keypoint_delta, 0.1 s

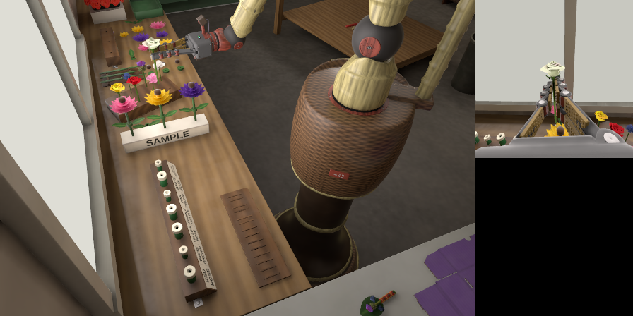R -261 549 970, -91 0 -42, -42 0 91, 3. Base. Camera 1772, 0 73 68, 100 0 0

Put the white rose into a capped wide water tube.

R502502438508501488509501478 B500500500
